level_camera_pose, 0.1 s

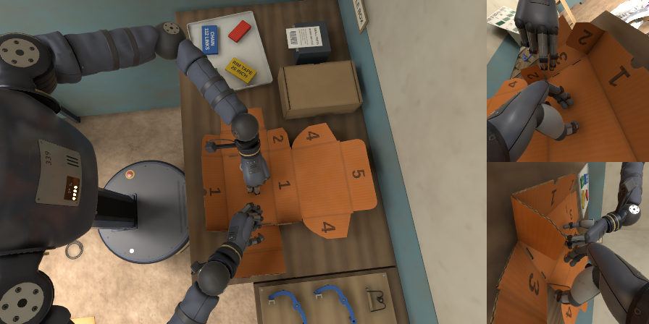R 46 831 10, 69 72 9, -13 0 99, 57, tips 15 10 124, 24 82 125, 6 83 125, -10 40 66, -21 39 59. L 23 885 151, 0 100 0, -29 0 96, 32, tips 15 -23 124, 23 -70 126, 7 -70 125, -10 -41 66, -22 -39 59. Base. Camera 902, 0 97 23, 100 0 0
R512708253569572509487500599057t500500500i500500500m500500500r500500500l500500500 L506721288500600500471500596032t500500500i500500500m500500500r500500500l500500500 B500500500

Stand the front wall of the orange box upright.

R511703253567574507492498600057 L506726289500600500471500596017t497489498i499503500
